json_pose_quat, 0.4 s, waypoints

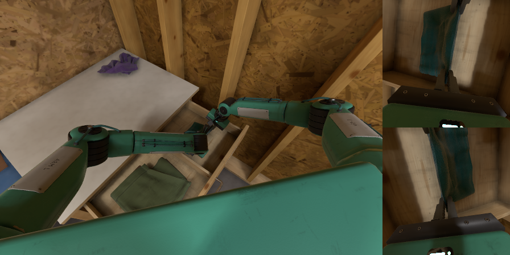R 621 -224 63, 12 29 -95, 71 65 29, 8. L 513 -110 67, 37 0 -93, -71 -65 -28, 8. Base. Head -12 56. Camera 126 -16 858, 54 -11 -83, -20 -98 0
{"right": {"position": [0.621, -0.224, 0.063], "rotation": [0.002, -0.388, -0.908, -0.160], "gripper": 0.008}, "left": {"position": [0.513, -0.110, 0.067], "rotation": [0.077, -0.892, 0.413, -0.170], "gripper": 0.008}, "base": [0.000, 0.000, 0.000], "head": [-0.201, 0.977]}

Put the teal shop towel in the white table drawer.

{"right": {"position": [0.577, -0.265, 0.059], "rotation": [0.025, -0.397, -0.911, -0.110], "gripper": 0.004}, "left": {"position": [0.468, -0.148, 0.064], "rotation": [0.034, -0.900, 0.410, -0.146], "gripper": 0.005}}
